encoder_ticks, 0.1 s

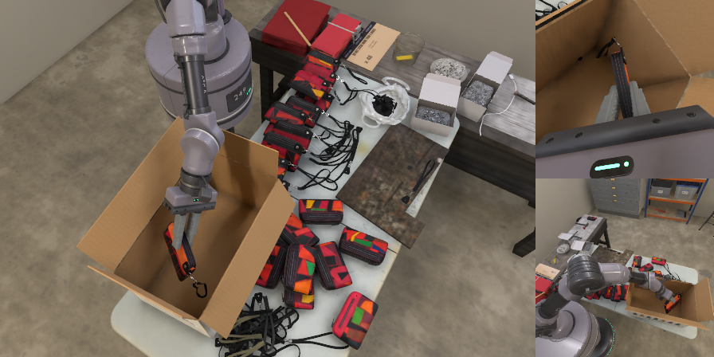R joints 51 44 92 122 -24 36, 378 -558 230, 9 -62 -78, -43 -73 53, 20. Torso joints 151. Camera 749 -745 1127, -28 43 -86, 85 53 -1
2624,2548,3094,3431,1772,2460,20,151

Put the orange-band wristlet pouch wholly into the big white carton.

2629,2598,3093,3254,1800,2616,18,151
